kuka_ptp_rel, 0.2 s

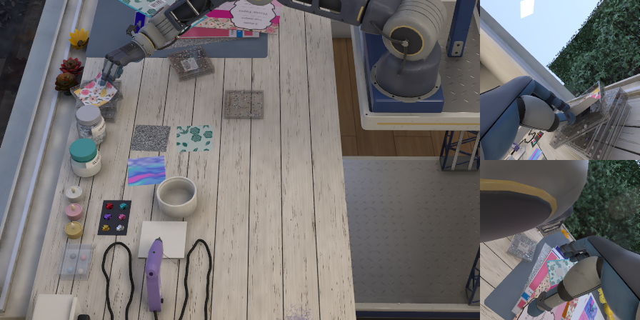R joints -12 -1 -14 142 23 3 -25, 569 -134 267, 0 0 -100, 100 0 0, 81, tips 13 -10 103, 18 89 104, 3 90 105, -11 90 102. L joints -25 81 -9 52 93 -61 -44, 927 48 71, 47 44 -76, -47 -60 -64, 0, tips 13 -30 105, 14 -46 106, 5 -36 61, -8 -34 55. Torso joints 528. Camera 534 1540 1416, 3 -67 -74, -100 -2 -2

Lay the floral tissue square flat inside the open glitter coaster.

L: PTP_REL {A1 -0.14, A2 -0.74, A3 -0.05, A4 0.86, A5 -0.02, A6 0.01, A7 0.12}
L: GRIP(16.2)
L: SET_thumb({thumb_x 0.0, thumb_y 2.9, thumb_z 0.0})
L: SET_index({index_x 0.7, index_y -3.0, index_z -0.5})
